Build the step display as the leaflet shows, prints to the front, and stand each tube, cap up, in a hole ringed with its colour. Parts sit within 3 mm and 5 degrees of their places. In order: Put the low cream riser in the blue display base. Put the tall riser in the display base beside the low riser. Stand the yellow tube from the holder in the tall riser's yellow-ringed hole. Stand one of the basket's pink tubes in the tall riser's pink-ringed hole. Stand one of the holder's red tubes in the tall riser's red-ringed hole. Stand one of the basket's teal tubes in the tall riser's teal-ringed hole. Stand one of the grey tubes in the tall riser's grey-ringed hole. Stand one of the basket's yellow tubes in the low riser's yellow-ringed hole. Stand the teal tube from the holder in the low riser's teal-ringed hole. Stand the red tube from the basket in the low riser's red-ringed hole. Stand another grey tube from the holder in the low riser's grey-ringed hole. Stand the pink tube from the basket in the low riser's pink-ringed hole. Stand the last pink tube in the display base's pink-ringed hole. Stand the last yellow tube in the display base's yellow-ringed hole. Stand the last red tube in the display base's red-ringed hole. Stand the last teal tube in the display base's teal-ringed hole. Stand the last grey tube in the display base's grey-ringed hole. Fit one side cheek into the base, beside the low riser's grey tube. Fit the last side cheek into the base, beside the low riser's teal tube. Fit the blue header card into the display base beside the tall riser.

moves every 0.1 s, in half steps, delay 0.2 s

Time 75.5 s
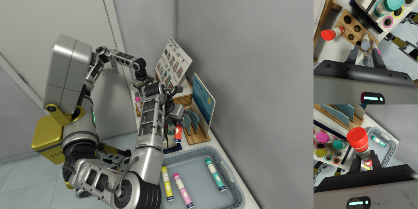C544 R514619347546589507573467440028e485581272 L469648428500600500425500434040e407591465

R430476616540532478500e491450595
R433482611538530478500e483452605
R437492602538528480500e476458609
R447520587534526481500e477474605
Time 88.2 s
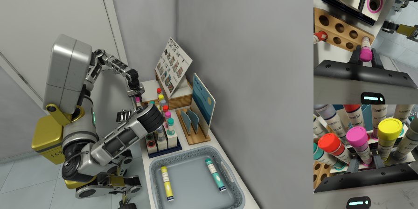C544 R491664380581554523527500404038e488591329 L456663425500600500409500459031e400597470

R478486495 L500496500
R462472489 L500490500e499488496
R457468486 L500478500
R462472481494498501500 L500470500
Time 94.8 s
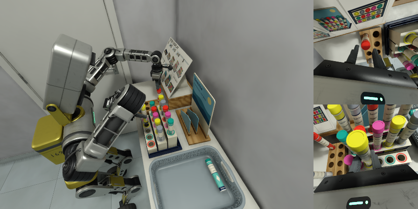C544 R473656388575563519524500403028e473577339 L493648447500600500477500403040e421590457

hold
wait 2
R500500502
hold
R500500500
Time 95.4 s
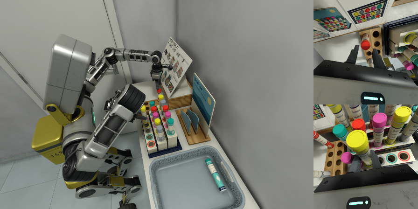C544 R473657388575563519525500403028e473577340 L493648447500600500477500403040e421590457

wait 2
R500510500 L500510500
R502522501 L500522500
R502528501 L499536502
R500530502e512532514 L499546502
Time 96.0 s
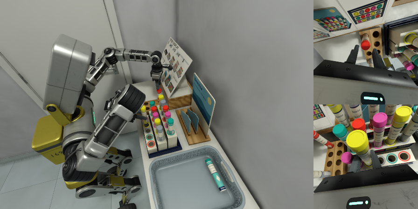C544 R473659388575563519524500403028e473579341 L493649446500600500477500403040e422591457

R498542500e526556514 L500548500
R500552500e531572515 L502546500
R500546500502500500500e523562511 L500534500
R500532500e512542507 L498522500
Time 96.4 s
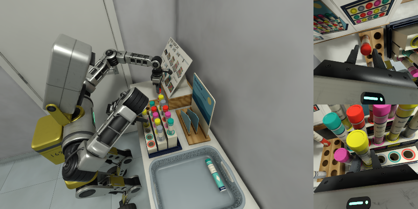C544 R473667388575563519524500403028e477590344 L493659447500600500477500403040e422595459

R500516500e507520502 L498510500
L500504500
hold
hold
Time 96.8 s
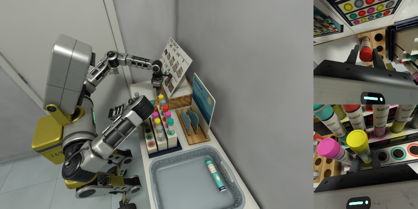C544 R473673388576563519524500403028e479595345 L493663447500600500477500403040e422596459

R500502500500500500510 L502500500500500500460
hold
R500502500
hold
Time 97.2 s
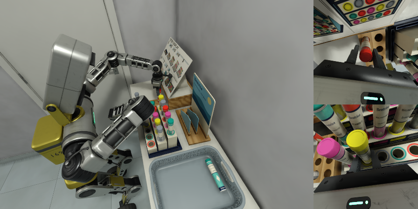C544 R473673388576562519524500403038e479595345 L493663447500600500477500403030e423597459

R496498499499500504500 L500496500
R474490494496500516500 L500484500
R453484487494500524500 L500466500
R457482484495500522500 L500438500e492468492
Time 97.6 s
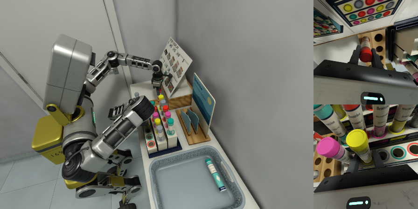C544 R471672388572567518524500403038e480595344 L493662447500600500477500403030e423596459

R470486479495500514500 L500414498
R488490460492498508500 L498390490500504500500
R504496433486494510500e524482455 L495378479500508500500
R523500404471484515500 L490376459500510500500
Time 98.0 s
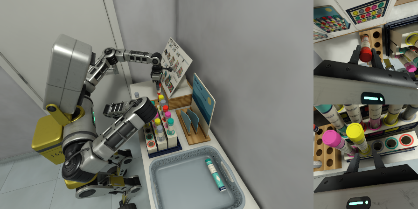C544 R464669382564576515525498403038e483593340 L493644446500600500476500403030e421589457

R538502379454474524500 L485384440500512500500e496446468
R551502374448468531500 L480400418500512500500e497446464
R560500378449466533500 L475418401500512502500e499452463
R575496387452464530500 L472438387500512502500e502460465
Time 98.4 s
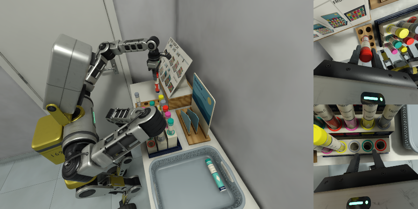C544 R471669358548587501543477413038e493589314 L489619434501600500468500405030e420577450

R588492400460462529500 L471456382500510500500e503464462
R602488413466460527500 L467472376500510500500e506470459
R611486423467458525500 L468482372498512500500e512472456
R620484435468456522500 L468492372498512500500e515474453
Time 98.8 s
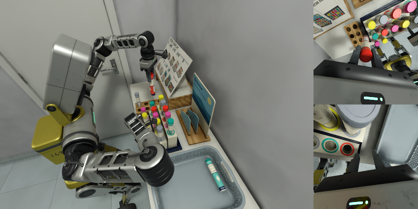C544 R490668336530594485572467439038e493590280 L483609408500600501460501408030e421569442

R625484446468456520500 L468498372498510500500e519476446
R629482456466456519500 L470504371500512500500e524480438
R632482459466454519500 L472512371500512500500e526484432
R635484462466454519500 L477524376498510500500e530490429
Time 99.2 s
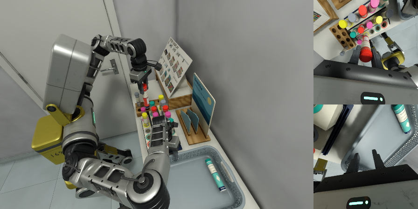C544 R515664324521593471592471474038e491592272 L476608380500600501452501412030e425564430

R635490464466456519500 L486536384498510500500e532498428
R634502467467458516500 L496550410498510500500e531508441
R629516470470462512500e528546561 L507564438498508500500e532518461
R603536476481476507500e523556550 L520582472498508500500e535528483
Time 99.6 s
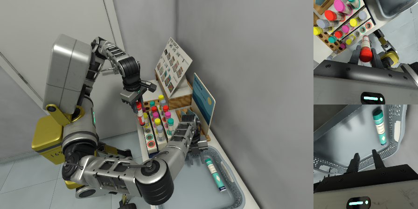C544 R544663315518588456598485511038e495595282 L472616355500600501445500416030e431563415

R574550484490488502500 L532596494500506500500e536538497
R544548493 L532602506500504500500e535542502
R518536500 L529596507e531538501
R507520502 L516570506500502498500
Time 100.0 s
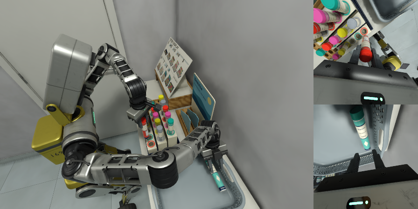C544 R560672311520584450597491524038e499605291 L477636352499600500442500419030e439571412

L507542502
L502518501
L500506500
hold
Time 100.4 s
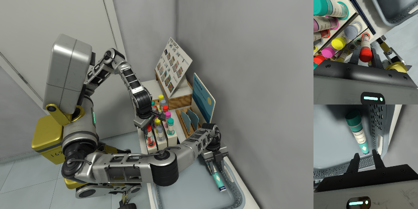C544 R561675311521584450597490524038e499607292 L480646353500600500441500419030e442575412

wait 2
R500508500500500500496 L500510500
R498518500 L500520498
R500534500 L500526498
R500542500 L500530500
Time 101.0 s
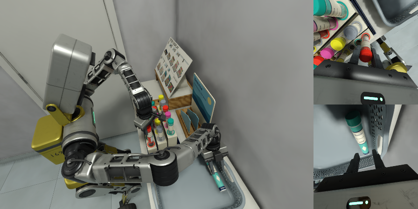C544 R561676311521584450597490524034e499608292 L480648353500600500441500419030e443576412

R500544502 L500544500498500500500
R500542502 L500552500e511518495
R500532500e502526500 L500546500e508514492
R500520498e501522496 L500530500
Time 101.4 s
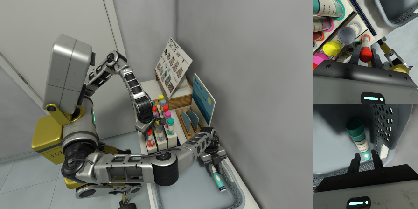C544 R561685312521584450597490524034e500613294 L480656353500600499441499419030e445580412

L500514500
hold
hold
R500500500500500500466 L500502500500500500510
